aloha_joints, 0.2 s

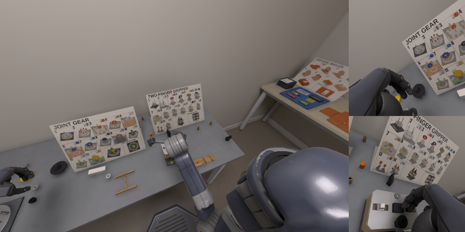R joints 89 -12 -108 119 -35 -90 32, 412 -140 157, 1 1 -100, 90 -44 1, 39, tips 13 18 124, 24 72 125, 7 73 125, -10 41 63, -22 39 59. L joints 106 47 -72 116 51 -73 3, 405 439 252, 17 3 -98, -97 -18 -17, 25, tips 15 -27 125, 24 -67 126, 6 -67 126, -10 -41 66, -22 -39 60. Torso joints 663. Base. Head -20 46. Camera 108 -26 726, 65 -24 -72, -34 -94 0
[1.849, 0.819, -1.254, 2.030, 0.893, -1.281, 0.053, 0.26, 0.015, -0.027, 0.125, 0.024, -0.067, 0.126, 0.006, -0.067, 0.126, -0.010, -0.041, 0.066, -0.022, -0.039, 0.060, 1.548, -0.212, -1.882, 2.072, -0.617, -1.579, 0.563, 0.41, 0.013, 0.018, 0.124, 0.024, 0.072, 0.125, 0.007, 0.073, 0.125, -0.010, 0.041, 0.063, -0.022, 0.039, 0.059, 0.663, 0.000, 0.000, 0.000, -0.350, 0.800]

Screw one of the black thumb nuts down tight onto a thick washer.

[1.848, 0.821, -1.253, 2.031, 0.894, -1.283, 0.055, 0.26, 0.014, -0.027, 0.125, 0.024, -0.067, 0.126, 0.006, -0.067, 0.126, -0.010, -0.041, 0.065, -0.022, -0.039, 0.060, 1.566, -0.210, -1.880, 2.108, -0.559, -1.578, 0.446, 0.53, 0.012, 0.010, 0.124, 0.024, 0.072, 0.125, 0.007, 0.072, 0.125, -0.010, 0.041, 0.065, -0.021, 0.039, 0.059, 0.663, 0.000, 0.000, 0.000, -0.350, 0.800]
